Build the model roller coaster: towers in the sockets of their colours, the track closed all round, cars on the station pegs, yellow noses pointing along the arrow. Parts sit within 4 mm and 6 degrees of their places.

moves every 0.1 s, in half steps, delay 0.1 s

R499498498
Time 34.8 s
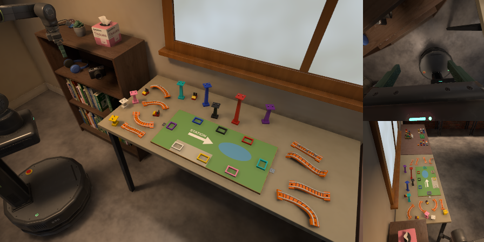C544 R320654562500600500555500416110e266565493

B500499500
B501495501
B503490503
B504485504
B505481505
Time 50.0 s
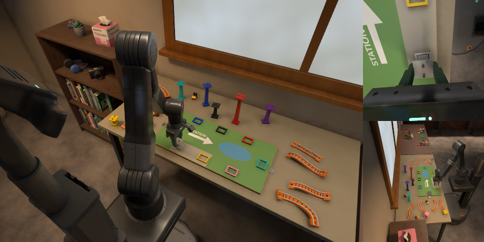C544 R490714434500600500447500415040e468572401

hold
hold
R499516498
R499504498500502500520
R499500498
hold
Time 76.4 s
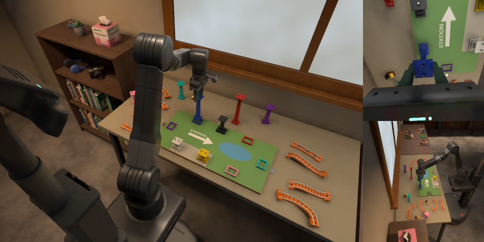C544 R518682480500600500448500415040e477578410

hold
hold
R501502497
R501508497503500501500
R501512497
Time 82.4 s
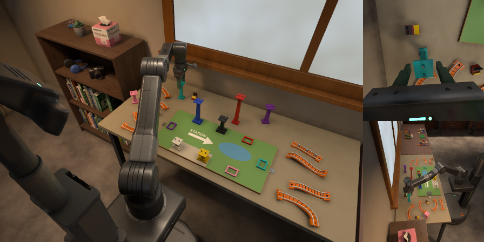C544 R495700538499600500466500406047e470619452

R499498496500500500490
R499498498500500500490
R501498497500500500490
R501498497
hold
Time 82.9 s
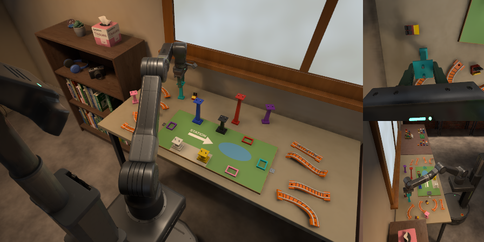C544 R495700538499600500466500406040e470619452

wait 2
R501484497
R502468495500498500500
R514446484
R527430469500494500500
R544424452500488500500
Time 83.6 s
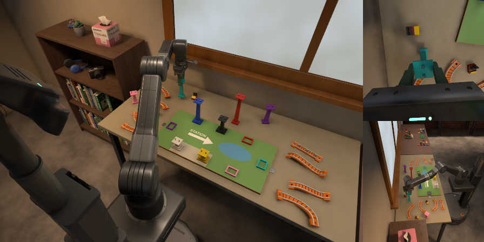C544 R496694537499600500466500406040e470617450

R555430442502484499500
R562440435502478499500
R564446430500476500500
R565452426499474498500
R563456422499474498500
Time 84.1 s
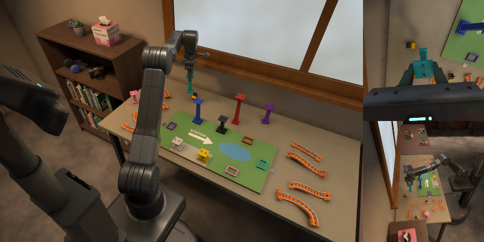C544 R511676522499600501483501402040e477600437

R564462419500474500500
R564468419500474500500
R564474417500474500500
R562478414499476498500
R562482412499476498500
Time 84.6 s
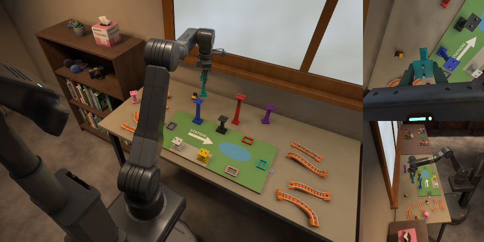C544 R526668503500600501505501400040e483587422

R562484412500474500500
R562488412500474500500
R560490412499474498500
R557490411499474498500
R557492409500474500500
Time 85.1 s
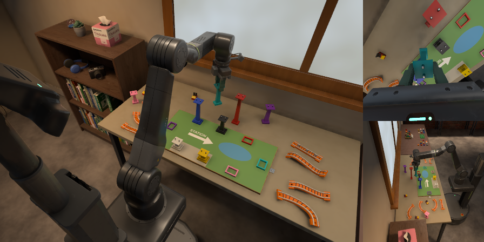C544 R545664477500600502531502405040e488579408

R558496409500474500500
R558498409499476498500
R557500409499476498500
R554502408497474499500
R554508408498474501500
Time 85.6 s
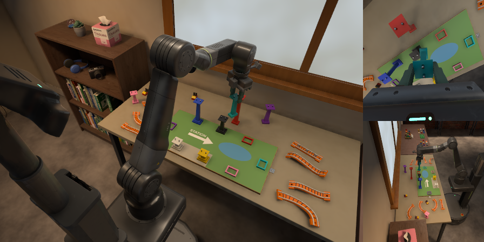C544 R561663453500600502553502415040e493575396

R555512410498474501500
R553520411499474498500
R551526411499474498500
R550532414498474501500
R551542418498474501500
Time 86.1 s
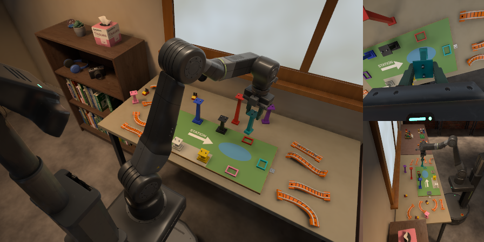C544 R576668428499600501572501431040e499575388

R548552421499476498500
R541558426499480498500
R533564437498486501500
R526566454500492500500
R514552474499496498500
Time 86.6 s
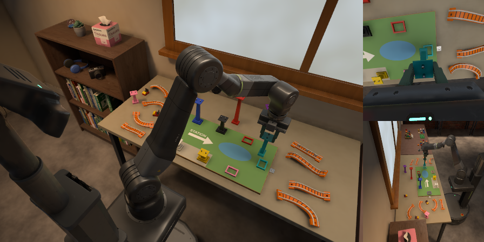C544 R588683408498600500585501447040e511580385

R503534490
R497514499
hold
hold
hold
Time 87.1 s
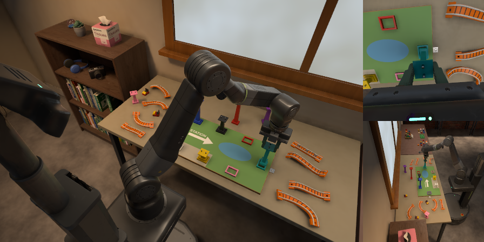C544 R591691405499600500586501448040e515582385

hold
R494498500
hold
R494498502
hold
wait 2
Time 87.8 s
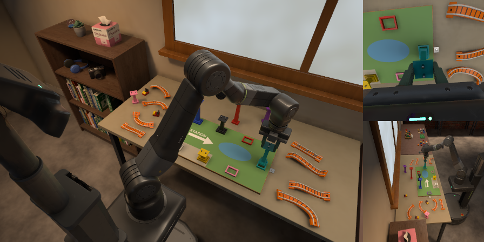C544 R590692405499600500586501448040e515582385

R497502497
R497506497
R497512497
R497516499
R497514499
R497510499
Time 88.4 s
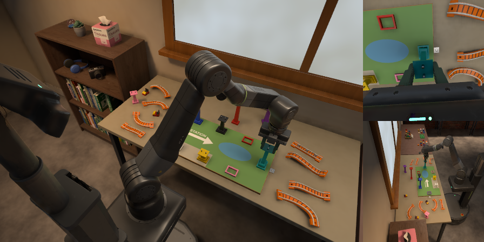C544 R590694405499600500586501448040e516583386

R497512499
R497520499
R497524499
R497524499
R497526499
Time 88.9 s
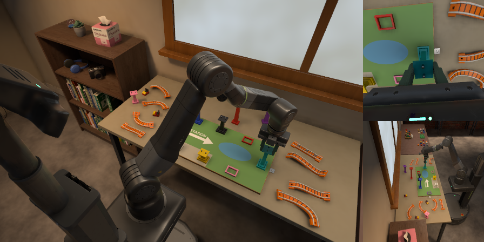C544 R590697405499600500586501448040e518584386

hold
hold
R497512499
R497500499500500500520
R497498497
hold
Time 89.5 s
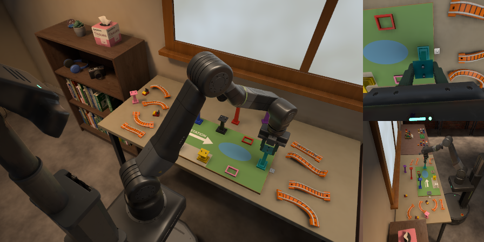C544 R590697405499600500586501448040e518584386

R497496499
R498494501
R498484501
R497472499
R496464499
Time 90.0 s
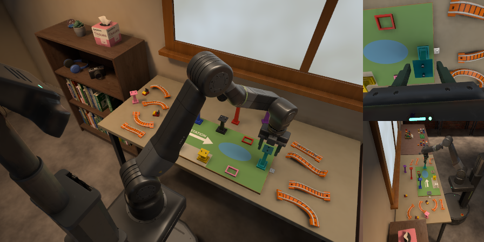C544 R590696405499600500586501448060e517584386

R497464503
R495466517
R491464535
R486452556
R482442574
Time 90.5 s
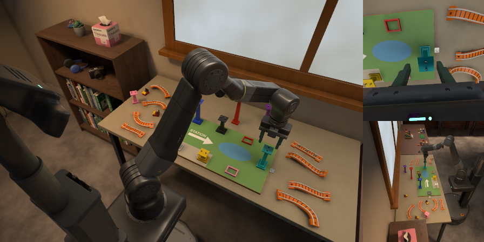C544 R590688407499600500586501448060e513581386

R479440584
R479444588500502500500
R474450592
R471460596502502499500
R468470599502502499500
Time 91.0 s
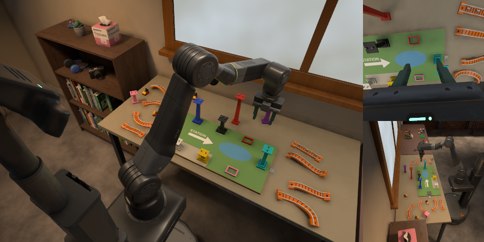C544 R585672431499600499585500447060e507581393

R466476600
R466486601502502499500
R469496603
R473506601500502500500
R476510598500502500500
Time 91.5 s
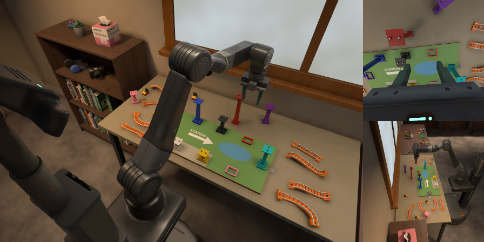C544 R577667459500600500584500446060e505585405

R479512582
R483512559
R490512531502500499500
R495512510
R498506501
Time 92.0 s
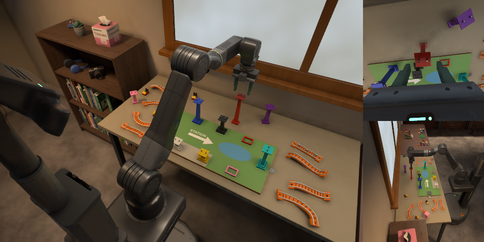C544 R572670479500600500584500445060e505593417

hold
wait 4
R499500498
hold
hold
R499498498
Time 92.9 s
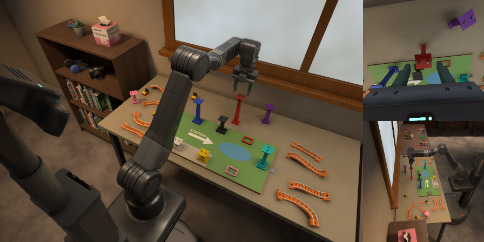C544 R572671479500600500584500445060e505593417

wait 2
R497506499
R497516499
R497532499
R497540499
R497534499
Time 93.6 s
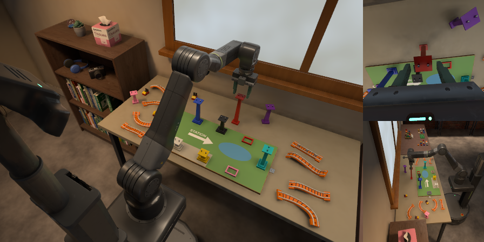C544 R572677479500600500584500445060e506594418

R499522498500502500460
R499512498500502500460
R499504498500500500460
R497500499
R497498499500500500460
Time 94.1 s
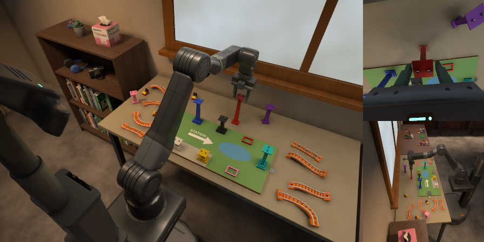C544 R572681479500600500583500445044e507595419

R497498499500500500490
R499498498502500499490
R499498498502500499490
R497498499500500500500
hold
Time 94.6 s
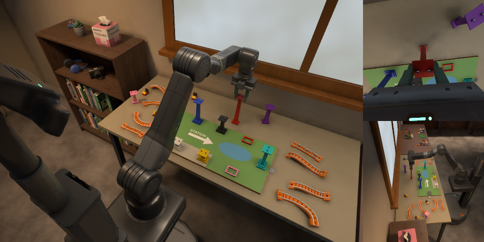C544 R572681479500600500583500445042e506595419

hold
hold
R499498498
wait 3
R497490499
R499482496
R502476487
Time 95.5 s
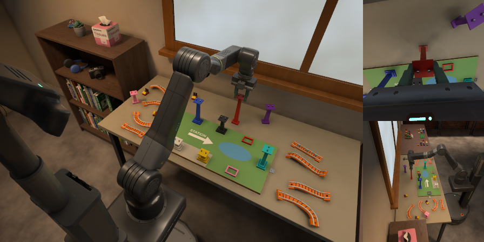C544 R572681479500600500583500445042e506595419

R504474475
R508468452500498500500
R513464431499498498500
R517460417499498498500
R519464412498498501500
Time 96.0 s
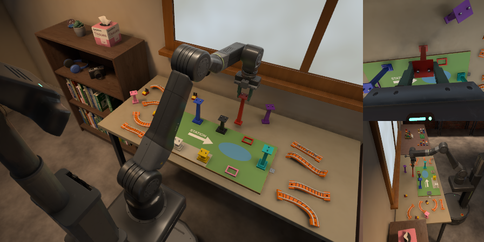C544 R574674469500600500584500445042e505589412

R521480410498496501500
R521498410
R517510424500498500500
R513514442
R507516468
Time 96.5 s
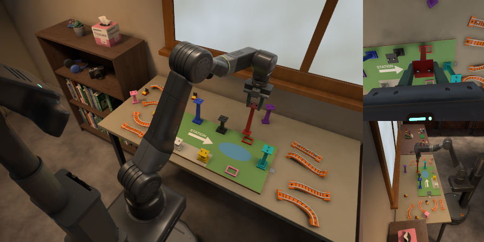C544 R580670446500600500585500448042e505582399

R502512487
R499506496
hold
hold
hold
hold
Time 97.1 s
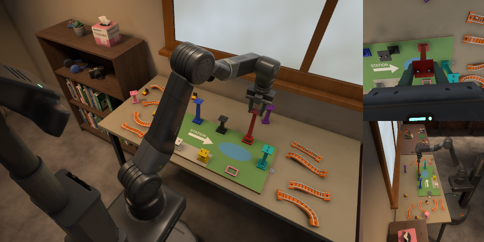C544 R581673442500600500585500448042e506582398

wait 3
R496502501
R496506499
R497512499
R497516499
R497516499
R497512499
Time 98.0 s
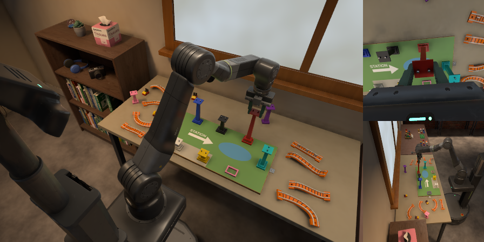C544 R581675442500600500585500448042e507582398

R497514499
R497522499
R497524499
R497526499
hold
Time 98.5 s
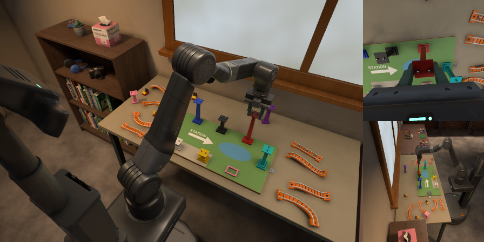C544 R581678442500600500585500448042e507583399

hold
R496512501500500500500
R496502501500500500520
R496498501
R497498499
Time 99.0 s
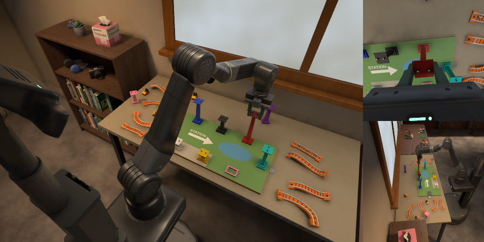C544 R581678442500600500585500448042e507583399

R497498499502500499500
R497494499
R497484499
R497476499
R497468499
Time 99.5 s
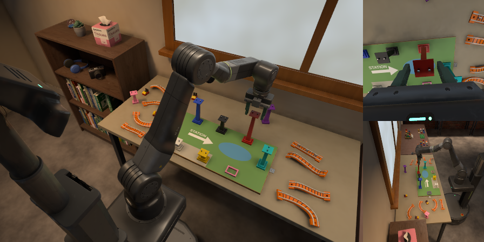C544 R581677442500600500585500448062e507583398

R498466501
R503472509
R513480523500498500500
R527480546504492499500
R540480562509484497500
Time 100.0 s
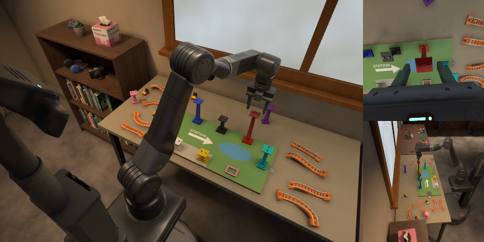C544 R582670443501600500585500448062e506583399

R553492570513476495500
R562506571515470495500
R567524567517470494500
R570538558517470494500
R568552552517468494500
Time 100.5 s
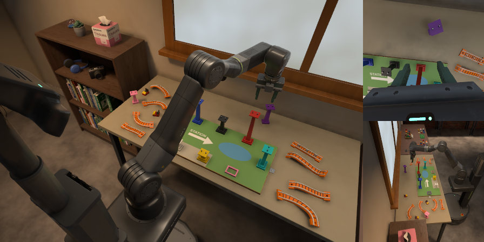C544 R597670463503599512595501468062e517595408

R563558550515470495500
R550560546513474495500
R539558537512478498500
R523546523
R509530512504496499500
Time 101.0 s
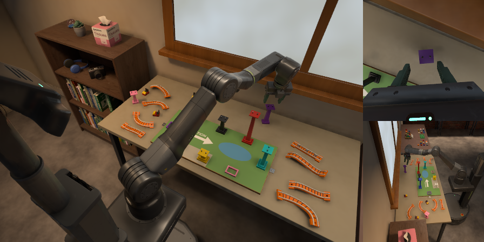C544 R612684475501597524600500492062e532616416

R498512505
hold
hold
hold
R497506499497504499500
R496514501497508499500
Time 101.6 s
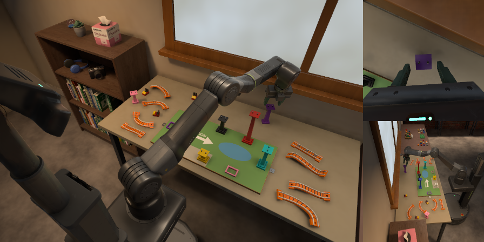C544 R614690477501596527600500496062e533619417

R496528508
R499538509500504500500
R499536509
R498522505500500500460
R499508503502500499460
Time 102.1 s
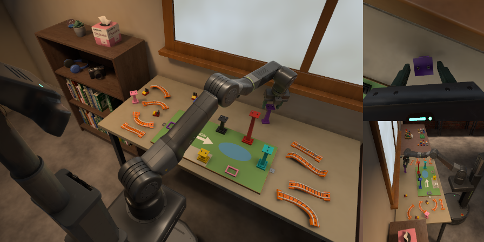C544 R614698479502597525600500491062e534622419

R498504501502500499460
hold
R496500499500500500460
R496500499498500501490
R497500499498500501490
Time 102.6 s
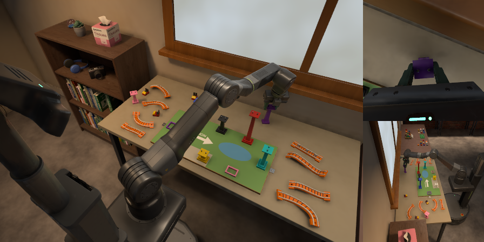C544 R615700480503597526600500491042e534623419

R497500499500500500490
hold
hold
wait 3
R497490499
R496482499
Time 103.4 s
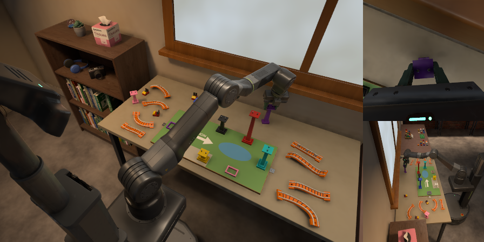C544 R615700480502597526600500491042e534623419

R490478502
R476478504
R453470511500496500500
R429462515500492500500
R411458519500486500500
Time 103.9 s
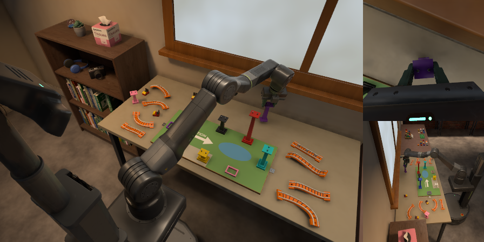C544 R610695481502597525600500492042e530617419

R402458523500480500500
R398458524502476499500
R398460524503474501500
R398466524501474502500
R396472525500474500500
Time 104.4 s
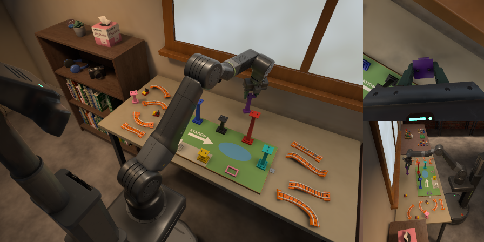C544 R584684487497596527599500511042e515600417

R392476526502474499500
R392480526503474501500
R394486525501474502500
R394486525500476500500
R394482524502476499500
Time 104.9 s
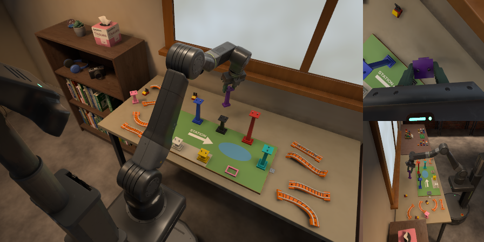C544 R556679495491596526594500535042e500590417

R393478522502474499500
R394478513500474500500
R393480505498474501500
R393482492500474500500
R393488481500476500500
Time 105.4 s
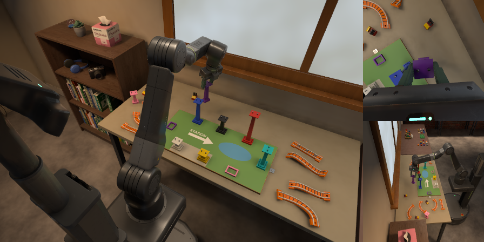C544 R527674500486596523583499556042e486583415

R398498465500476500500
R404508452498474501500
R411516441498474501500
R415524435498476501500
R422532430498476501500
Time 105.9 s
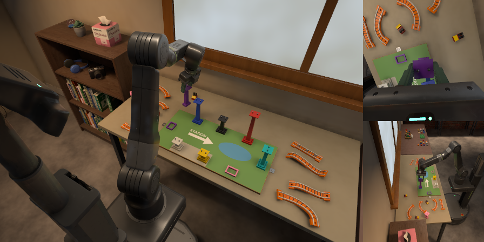C544 R500675490481596519567499574042e473575405

R428540430499478498500
R439548437500482500500
R451552447500488500500
R472546470
R489534487
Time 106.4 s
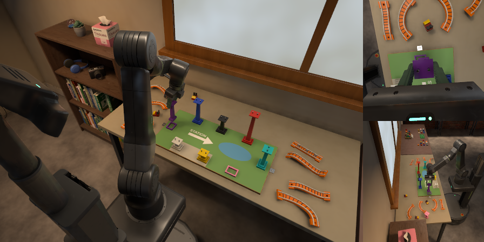C544 R483685475478596515553499585042e467571398

R499518496
hold
hold
hold
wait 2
R503498497
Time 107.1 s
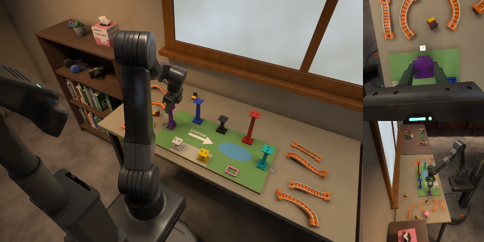C544 R480691472478597514552499585042e467572400

hold
hold
hold
R499504498
R499508498498500501500
R499512498
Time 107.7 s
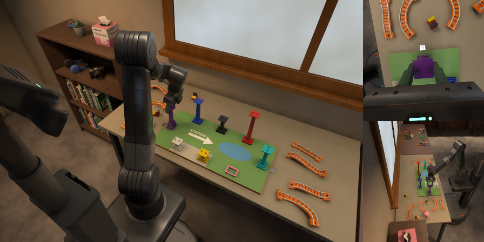C544 R481692472478597515552499585042e467572400

R499516498
R499516496
R499512498
R499514498
R499522498
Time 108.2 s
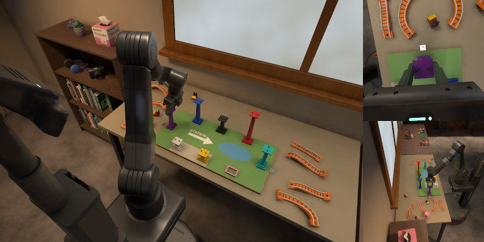C544 R481695472478597514552500585042e467573403

R497526499
R497526499
R497528499
hold
hold
R497514499
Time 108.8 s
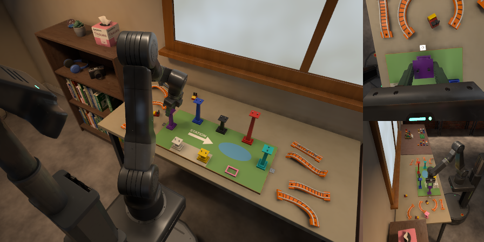C544 R480697472478597514552499585042e468573404

R499502498500500500520
R499500498
hold
hold
R501494497
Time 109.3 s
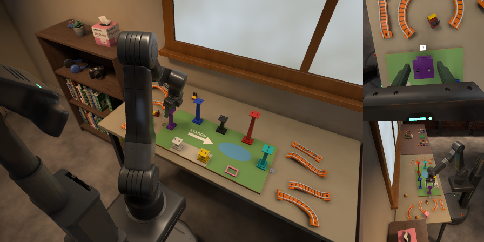C544 R480697472478597514552500585062e467573403

R503484497
R505474496
R506470494
R506470494
R496474501
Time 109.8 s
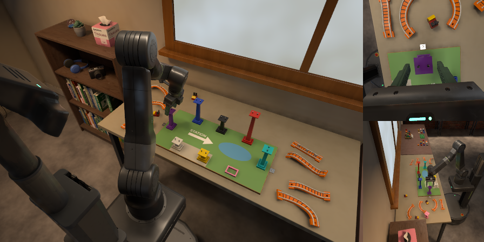C544 R481692471478597514552500585062e467572400

R481478511500498500500
R456478525497490499500
R437472538496482495500
R423472547495474493500
R417474553497470492500
